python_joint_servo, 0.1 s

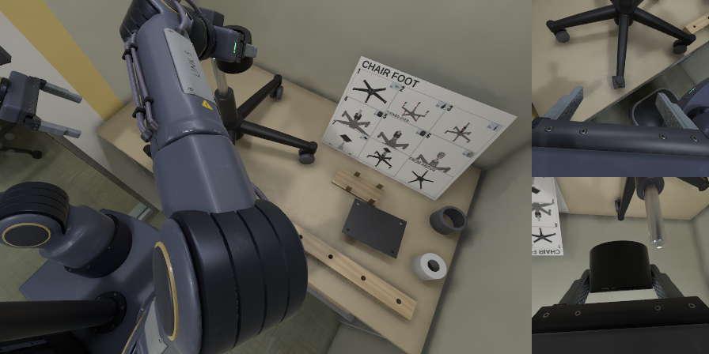R joints -14 29 39 84 -71 56 -123, 563 31 419, 77 16 -62, -21 98 -1, 82. L joints -26 -42 -40 123 -17 63 -51, 276 336 285, 49 -37 -79, -60 -80 0, 110. Torso joints 510. Base. Camera 221 -301 743, 36 27 -89, 57 -82 -2
right.servo_j([-0.248, 0.503, 0.677, 1.462, -1.242, 0.976, -2.151])
right.gripper.move(0.082)
left.servo_j([-0.455, -0.738, -0.697, 2.143, -0.294, 1.103, -0.887])
left.gripper.move(0.110)
torso.move(0.510)
base.move(0.000, 0.000, 0.000)

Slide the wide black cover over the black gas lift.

right.servo_j([-0.371, 0.621, 0.645, 1.344, -1.303, 1.034, -2.106])
right.gripper.move(0.072)
left.servo_j([-0.456, -0.737, -0.699, 2.142, -0.293, 1.104, -0.888])
